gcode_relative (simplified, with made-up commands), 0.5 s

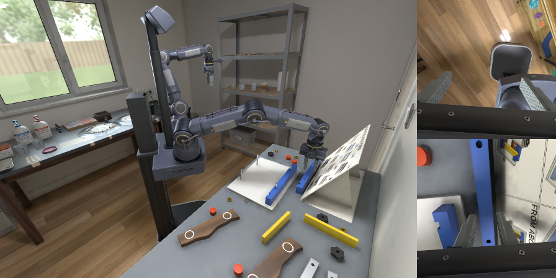R 651 -389 72, 0 0 -100, 59 -81 0, 33. L 311 319 414, 0 0 -100, 0 -100 0, 110. Base. Camera 20 -1053 653, 16 88 -44, 98 -21 -6

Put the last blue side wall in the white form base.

T1 G91 G1 X-1.0 Y0.6 Z-31.5 A0.1 B0.1 C0.1 S0.0
